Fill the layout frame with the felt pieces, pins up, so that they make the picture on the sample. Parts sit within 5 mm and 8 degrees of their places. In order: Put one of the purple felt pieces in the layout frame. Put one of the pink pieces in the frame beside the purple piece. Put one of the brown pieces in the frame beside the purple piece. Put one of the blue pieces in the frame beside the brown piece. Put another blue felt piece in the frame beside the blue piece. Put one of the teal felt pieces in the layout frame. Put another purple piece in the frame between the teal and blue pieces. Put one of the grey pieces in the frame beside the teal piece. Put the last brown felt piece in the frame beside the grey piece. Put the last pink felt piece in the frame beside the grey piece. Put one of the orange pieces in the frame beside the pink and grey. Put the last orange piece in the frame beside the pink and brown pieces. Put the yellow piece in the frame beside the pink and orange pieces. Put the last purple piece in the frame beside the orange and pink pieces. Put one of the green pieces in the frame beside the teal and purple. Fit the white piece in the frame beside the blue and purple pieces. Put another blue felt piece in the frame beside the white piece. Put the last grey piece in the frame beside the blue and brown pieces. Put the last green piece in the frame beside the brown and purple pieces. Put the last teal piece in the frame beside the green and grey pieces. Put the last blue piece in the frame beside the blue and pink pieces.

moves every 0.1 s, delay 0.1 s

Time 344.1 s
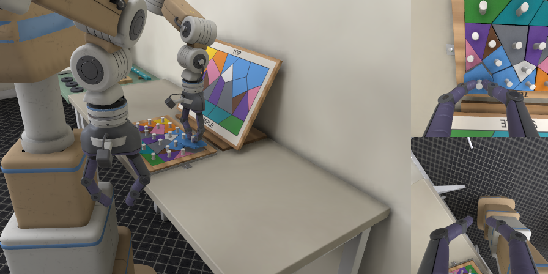C527 R467593375500600500400500492023t500480646i500520646e458497329 L496618486499600499438500579006t500511646i500489646e469525526

L498504503
L498504503500501500500
L499504502
L499503501
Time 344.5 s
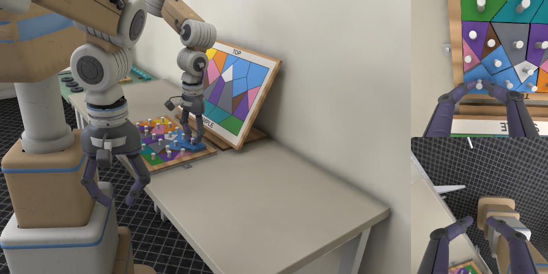C527 R467593375500600500400500492023t500480646i500520646e458497329 L496620487499600500439500579006t500511646i500489646e469526526

L499501501
L499500501
hold
hold
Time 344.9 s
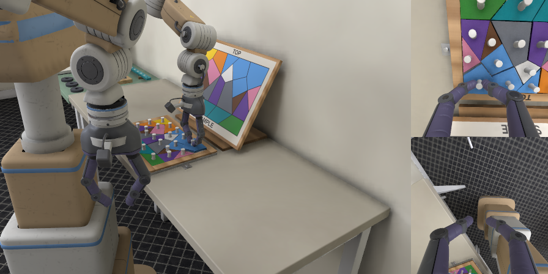C527 R467593375500600500400500492023t500480646i500520646e458497329 L496621487499600500439500579006t500511646i500489646e469527525

hold
L499498500
hold
L499500501
L499502502
L499503502
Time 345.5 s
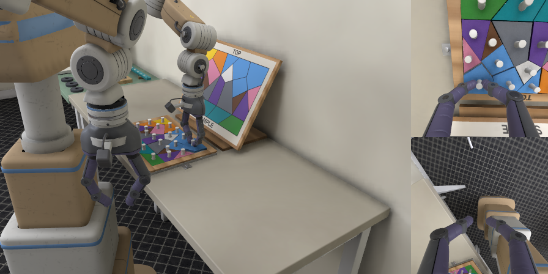C527 R467593375500600500400500492023t500480646i500520646e458497329 L496621486499600500439500579006t500511646i500489646e469527525

hold
L499500501
hold
hold
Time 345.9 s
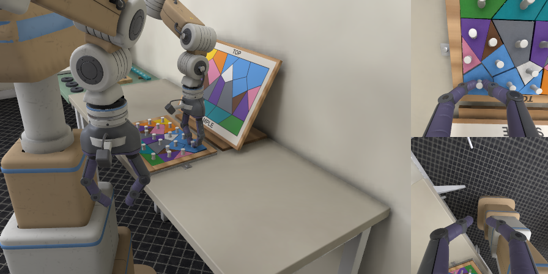C527 R467593375500600500400500492023t500480646i500520646e458497329 L496622486499600500439500579006t500511646i500489646e468527524

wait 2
L499499501
L499498501
L498498500500499500500
L498498500
L498498500499499500500
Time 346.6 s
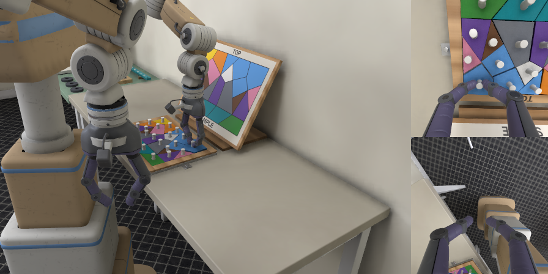C527 R467593375500600500400500492023t500480646i500520646e458497329 L496622486499600500438499579006t500511646i500489646e468527524

hold
L498499501
L498500501
hold
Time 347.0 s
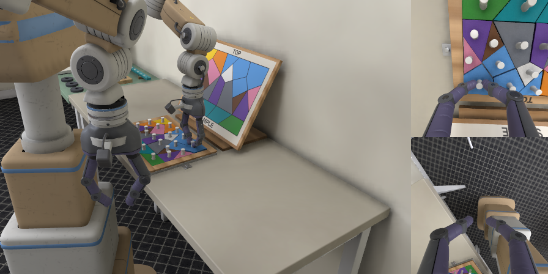C527 R467593375500600500400500492023t500480646i500520646e458497329 L496622486499600499438500578006t500511646i500489646e468527525

L499499501
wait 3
L498499501
L498500501
hold
L498500501
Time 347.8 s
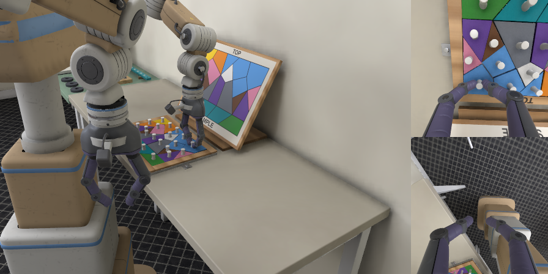C527 R467593375500600500400500492023t500480646i500520646e458497329 L496622486499600499438500578006t500511646i500489646e468528524

hold
hold
hold
L499497501
